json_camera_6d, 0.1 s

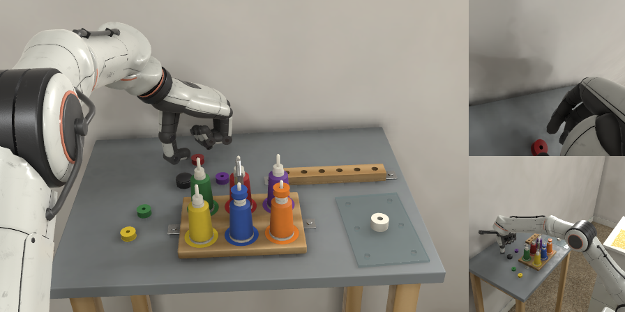R -69 -2 1107, 7 83 56, 80 -38 47, 17, tips 24 39 154, 24 94 156, 9 61 105, -14 57 94, -30 56 85. Camera 627, -5 -83 -55
{"arm": {"position": [-0.069, -0.002, 1.107], "rotation": [-0.602, -0.415, 0.682, 0.796, -0.382, 0.470], "gripper": 0.017, "thumb": [0.024, 0.039, 0.154], "index": [0.024, 0.094, 0.156], "middle": [0.009, 0.061, 0.105], "ring": [-0.014, 0.057, 0.094], "little": [-0.030, 0.056, 0.085]}}

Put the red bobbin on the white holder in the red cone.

{"arm": {"position": [-0.068, 0.000, 1.109], "rotation": [-0.602, -0.416, 0.682, 0.796, -0.382, 0.470], "gripper": 0.017, "thumb": [0.024, 0.039, 0.154], "index": [0.024, 0.094, 0.156], "middle": [0.008, 0.062, 0.105], "ring": [-0.014, 0.057, 0.094], "little": [-0.030, 0.056, 0.084]}}
